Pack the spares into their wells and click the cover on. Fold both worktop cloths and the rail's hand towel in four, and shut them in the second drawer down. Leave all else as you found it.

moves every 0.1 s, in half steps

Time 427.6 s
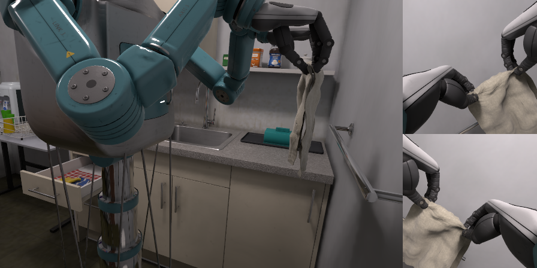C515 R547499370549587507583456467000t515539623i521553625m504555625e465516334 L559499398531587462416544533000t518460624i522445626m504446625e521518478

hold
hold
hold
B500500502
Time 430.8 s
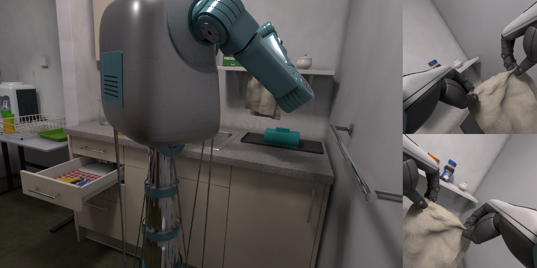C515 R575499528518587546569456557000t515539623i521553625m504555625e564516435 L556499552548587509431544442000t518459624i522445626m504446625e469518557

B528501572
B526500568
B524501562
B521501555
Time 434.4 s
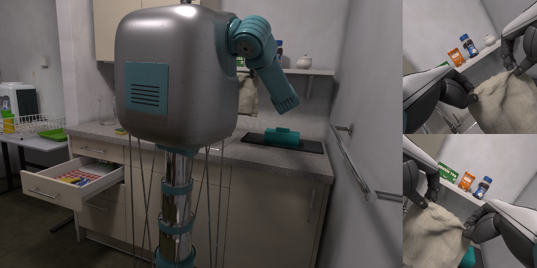C515 R561507571503587549548456576000t515539623i521553625m504555625e576526484 L535507588543587523452544424000t518459624i522445626m504446625e452527563

R500552500e484560501 L500552500e508560485
R500544500e486554504 L500544500e509552491
R500540500e489550506 L500542500e509548492
R500542500e491550506 L500542500e509548492
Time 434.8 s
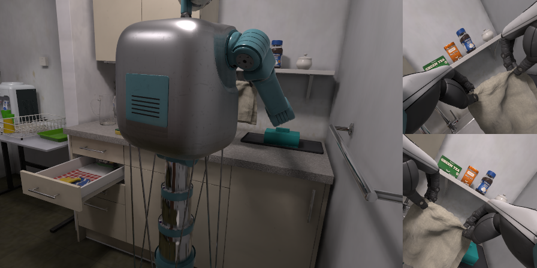C515 R561516571503587549548456575000t515539623i521553625m504555625e572538485 L535516588543587523452544424000t518459624i522445626m504446625e453539561

R500542500e491550506 L500542500e509548494
R500542500e491550508 L500542500e509548494
R500540500e491548508 L500540500e511548494
R500542500e491550508 L500542500e511548494
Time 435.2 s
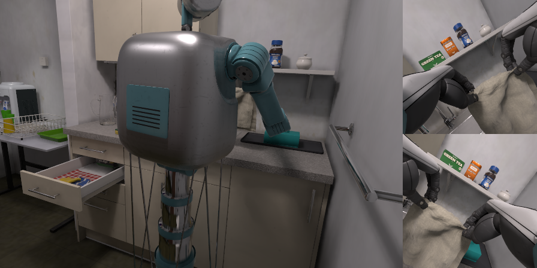C515 R561526571503587549548456575000t515539623i521553625m504555625e571548486 L535526588543587523452544424000t518459624i522445626m504446625e455549559

R500542500e489550508 L500540500e511550494
R500542500e487552508 L500542500e513550492
R502538500e487550510 L500540500e515550492
R500532500e488546516 L500534500e519546495
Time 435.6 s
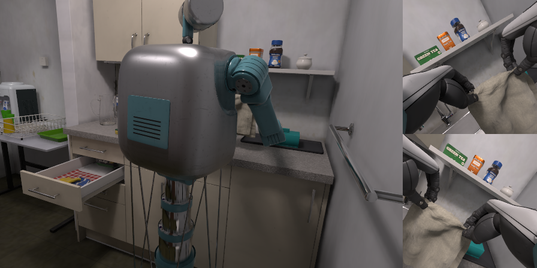C515 R561535571503587549548456576000t515539623i521553625m504555625e568560487 L535535588543587523452544424000t518459624i522445626m504446625e458560558

R500520498e487536518 L500520500e521536495
Re486520512 Le515518494
L500500498
L498500498
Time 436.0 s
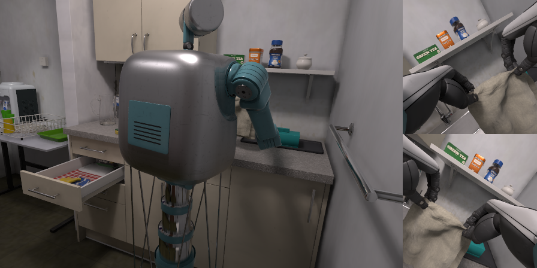C515 R561536571503587549548455575000t515539623i521553625m504555625e566564490 L535536587543587523452544424000t518459624i522445626m504446625e461565557

hold
hold
hold
hold
hold
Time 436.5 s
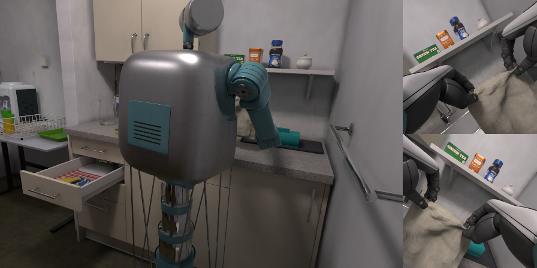C515 R561536571503587549548456575000t515539623i521553625m504555625e566564490 L535536587543587523452544424000t518459624i522445626m504446625e461565557

hold
hold
R511504508e519492493 L511504506e496492511
R525508516e539486488 L525508514e492484524
R534512521e544482487 L534510521e493478530
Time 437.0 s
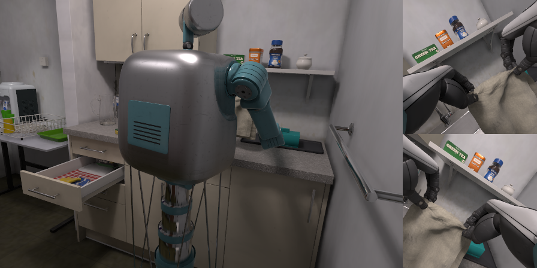C515 R563537572503587549548455575000t515539623i521553625m504555625e570563489 L537537589543587523452544424000t518459624i522445626m504446625e460563559

R538512522498498502500e531486489 L538512522498500500500e497476529
R540510522e519490493 L538510522e498474527
R540510522 L538510522e500474526
R538512522498500500500 L536512523500498500500e502472524
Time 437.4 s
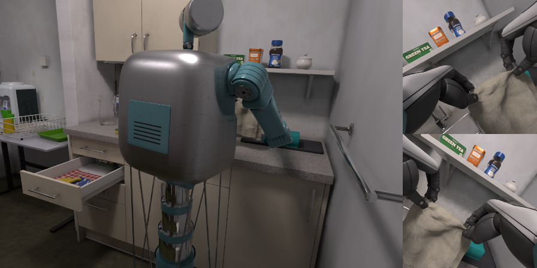C515 R571539577502587548548457576000t515539623i521553625m504555625e575561487 L545539594542588522452543424000t518459624i522445626m504446625e460558565

R538512524 L538512522498498500500e504470524
R538512524 L538512522e505470521
R540512522500498500500 L536512523e505470521
R540510522 L536510523500500500500e507468519
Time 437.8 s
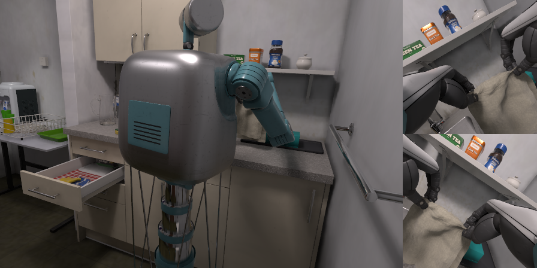C515 R580542582501588547548458577000t515539623i521553625m504555625e577559487 L554542598542588522452542423000t518459624i522445626m504446625e461551570

R540512522498500502500 L538510522498500500500e513468516
R538512524 L538512522e519476507
R538510524 L538512522e524484498
R533510519500498500500 L533510519500500500500
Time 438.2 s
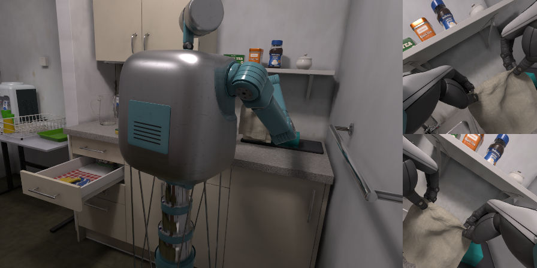C515 R588544587500589547548459578000t515539623i521553625m504555625e579556488 L562544603541589521452541422000t518459624i522445626m504446625e465546571

R527508514 L527506514
R515504508 L513504508
L505502503
R500500500
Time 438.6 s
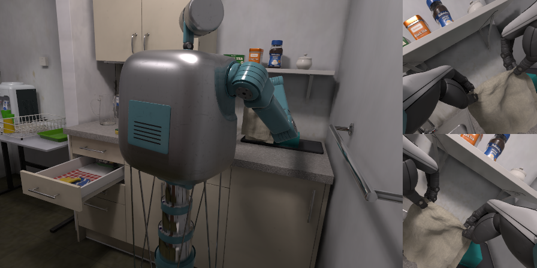C515 R592545589500589546547459578000t515539623i521553625m504555625e580555488 L565545605541589521452541422000t518459624i522445626m504446625e467545571

hold
hold
hold
hold
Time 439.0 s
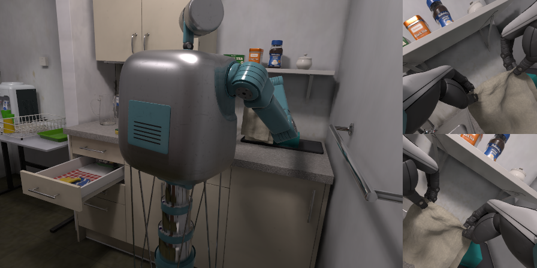C515 R592545589500589547547459578000t515539623i521553625m504555625e579555488 L565545605541589521452541422000t518459624i522445626m504446625e467545571

hold
hold
hold
hold
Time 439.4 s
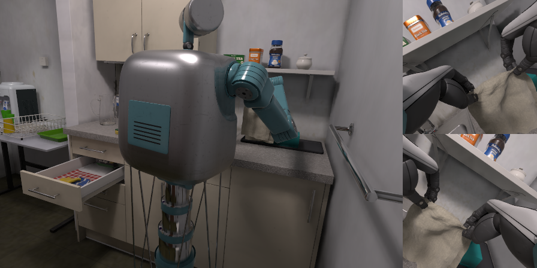C515 R592545589500589547547459578000t515539623i521553625m504555625e579555488 L565545605541589521452541422000t518459624i522445626m504446625e467545571

hold
hold
hold
hold
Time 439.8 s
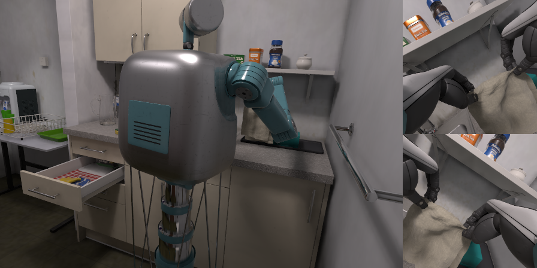C515 R592545589500589547547459578000t515539623i521553625m504555625e579555488 L565545605541589521452541422000t518459624i522445626m504446625e467545571

hold
hold
hold
hold
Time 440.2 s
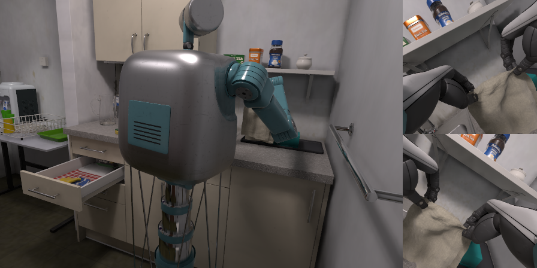C515 R592545589500589547547459578000t515539623i521553625m504555625e579555488 L565545605541589521452541422000t518459624i522445626m504446625e467545571

R497510496 L497510496
R495522493 L495520493
R494532487 L492530487
R491534483 L489532484
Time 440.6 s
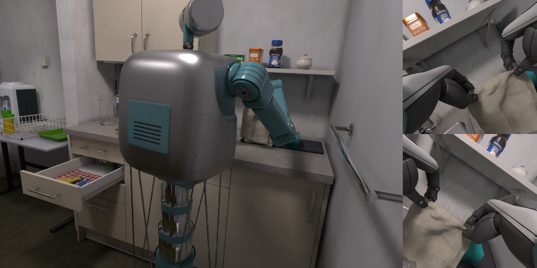C515 R590550587500588547547459578000t515539623i521553625m504555625e579558486 L564550603541589521452541422000t518459624i522445626m504446625e466547570

R489530480498502500500 L487532480
R486528476 L484528476
R484526474 L484528474498500502500
R483526472 L484526474
